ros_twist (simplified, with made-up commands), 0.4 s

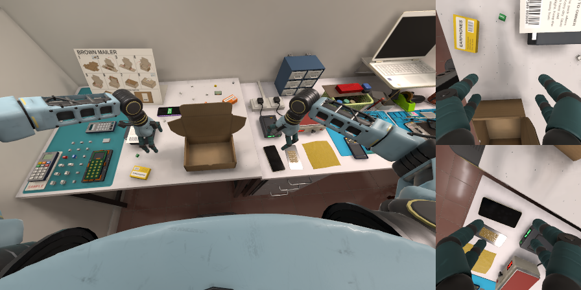R 446 -310 929, 0 0 -100, 87 49 0, 74, tips 18 -45 131, 19 45 131, -19 45 131, -19 -46 131. L 486 250 932, 0 0 -100, 100 -8 0, 92, tips 19 54 131, 19 -54 131, -19 -54 131, -19 54 131. Base. Camera 120 -6 1486, 49 -4 -87, -8 -100 0

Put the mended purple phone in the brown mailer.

right_twist: {linear: {x: -0.004, y: -0.002, z: 0.001}, angular: {x: 0.00, y: -0.01, z: 0.00}}
right_gripper: {position: 0.075}
right_thumb: {thumb_x: 0.000, thumb_y: 0.000, thumb_z: 0.000}
right_index: {index_x: 0.000, index_y: 0.000, index_z: 0.000}
right_middle: {middle_x: 0.000, middle_y: 0.000, middle_z: 0.000}
right_ring: {ring_x: 0.000, ring_y: 0.000, ring_z: 0.000}
left_twist: {linear: {x: -0.003, y: 0.000, z: 0.001}, angular: {x: 0.00, y: 0.00, z: 0.00}}
left_gripper: {position: 0.092}
left_thumb: {thumb_x: 0.000, thumb_y: 0.000, thumb_z: 0.000}
left_index: {index_x: 0.000, index_y: 0.000, index_z: 0.000}
left_middle: {middle_x: 0.000, middle_y: 0.000, middle_z: 0.000}
left_ring: {ring_x: 0.000, ring_y: 0.000, ring_z: 0.000}
cmd_vel: {linear: {x: 0.083, y: 0.000}, angular: {z: 0.019}}
